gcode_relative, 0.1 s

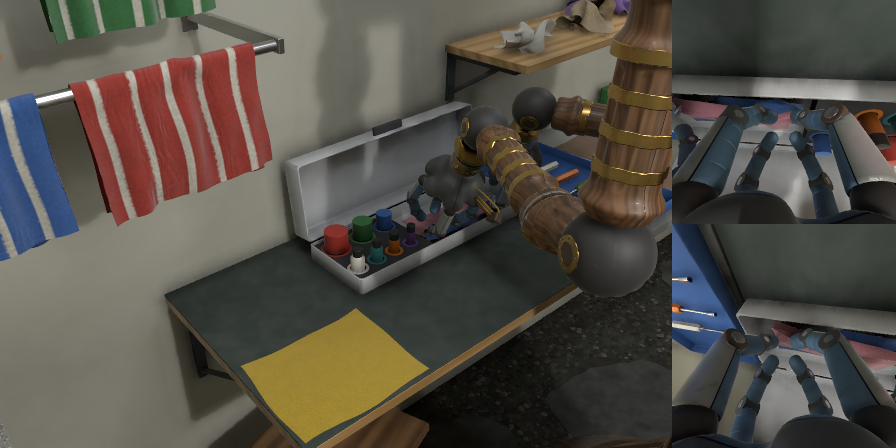R 560 -105 843, 45 -23 -87, 67 72 16, 29, tips 0 -24 179, 25 0 179, 0 25 179, -25 0 179. L 561 81 841, 47 -7 -88, -61 69 -38, 33, tips 0 26 179, 26 0 179, 0 -26 179, -26 0 179. Base. Camera -261 929 1541, 70 -50 -52, -60 -80 -5

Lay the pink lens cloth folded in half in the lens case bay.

T1 G91 G1 X-0.2 Y0.1 Z1.6 A0.0 B0.0 C0.0 S32.6
T1 M100 (thumb) 0.0 -2.9 0.0
T1 M100 (index) 4.2 0.0 0.5
T1 M100 (middle) 0.0 3.9 0.3
T1 M100 (ring) -2.2 0.0 -1.0
T2 G91 G1 X0.0 Y0.0 Z0.0 A0.0 B0.0 C0.0 S36.1
T2 M100 (thumb) 0.0 3.2 -0.6
T2 M100 (index) 1.9 0.2 -0.5
T2 M100 (middle) -0.1 -2.9 0.0
T2 M100 (ring) -2.8 -0.1 0.0
